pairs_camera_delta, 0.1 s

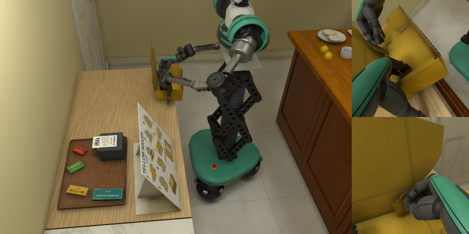R -87 -269 2096, -40 91 8, -84 -40 37, 0, tips 15 46 123, 21 54 125, 3 50 125, -13 51 122, -27 53 109. L -44 -117 1982, -1 79 62, 1 62 -79, 96, tips 15 12 123, 21 -104 125, 4 -107 125, -13 -107 121, -28 -104 102. Base. Camera 2126, 0 -75 -66

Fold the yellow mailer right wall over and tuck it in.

R: position x=-1 y=+1 z=+2 rotation rx=+0.3 ry=+0.3 rz=-0.1 thumb thumb_x=+1 thumb_y=+11 thumb_z=-4 index index_x=-1 index_y=-7 index_z=-2 middle middle_x=+1 middle_y=-3 middle_z=-1 ring ring_x=+0 ring_y=+1 ring_z=+0 little little_x=+0 little_y=+1 little_z=+0 | L: position x=+1 y=+7 z=+4 rotation rx=-1.9 ry=+0.3 rz=-0.4 thumb thumb_x=+0 thumb_y=+0 thumb_z=+0 index index_x=+0 index_y=-2 index_z=+0 middle middle_x=-1 middle_y=+1 middle_z=+1 ring ring_x=+0 ring_y=+0 ring_z=+0 little little_x=+0 little_y=+0 little_z=-1 | base forward=+0 left=+0 turn_left=+0.0
